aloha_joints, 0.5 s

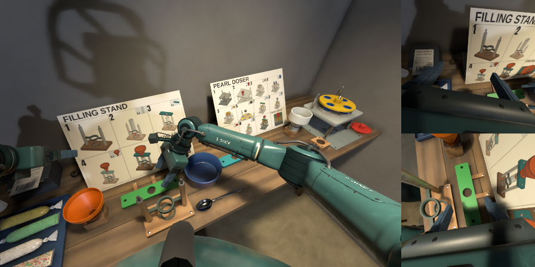R joints 60 10 -73 74 -96 71 -54, 453 93 92, -17 52 -84, 95 32 1, 74. L joints -2 51 14 129 -138 81 25, 451 382 225, 70 4 -71, 5 -100 -1, 110. Torso joints 443. Base. Camera 113 -8 578, 74 -7 -67, -10 -99 0
[-0.032, 0.889, 0.236, 2.259, -2.405, 1.417, 0.431, 1.00, 1.040, 0.176, -1.268, 1.296, -1.672, 1.231, -0.942, 0.67, 0.443, 0.000, 0.000, 0.000]

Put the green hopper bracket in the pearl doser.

[-0.032, 0.889, 0.236, 2.258, -2.405, 1.417, 0.431, 1.00, 1.014, 0.149, -1.284, 1.244, -1.679, 1.207, -0.974, 0.61, 0.443, 0.000, 0.000, 0.000]
